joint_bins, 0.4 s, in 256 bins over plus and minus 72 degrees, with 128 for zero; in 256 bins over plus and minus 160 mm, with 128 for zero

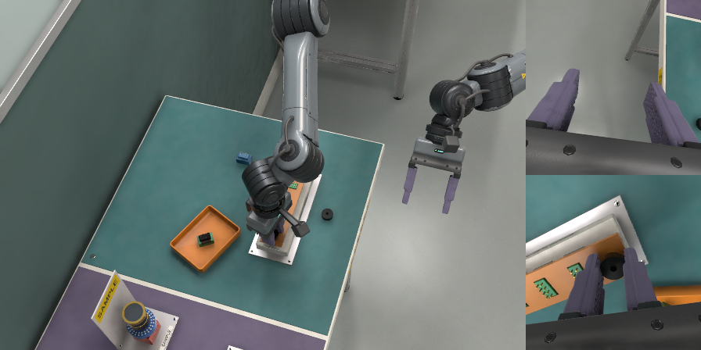R joints 62 -9 20 16 59 -65 56, 658 -234 71, 0 1 -100, 91 -42 0, 24. L joints 32 29 -56 102 -12 -62 -115, 592 71 150, 74 -13 -66, -17 -99 0, 68. Torso joints 549. Base. Camera 1259 -64 1302, -51 -15 -85, -15 99 -8

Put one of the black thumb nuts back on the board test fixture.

130 129 129 125 128 129 210 37 128 128 128 128 128 128 128 186 128 128 128 128
